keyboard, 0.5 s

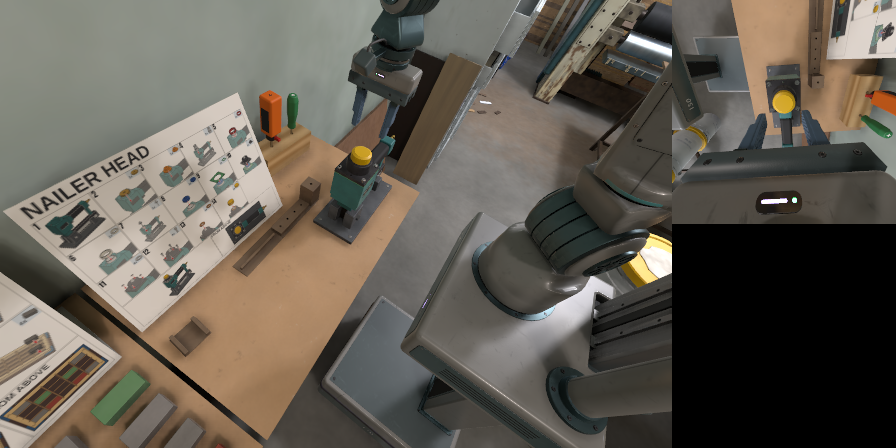R 122 342 504, 0 100 -1, -86 0 51, 50. Base. Camera 650, 13 79 59, 99 -16 0

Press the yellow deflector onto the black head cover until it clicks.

esc
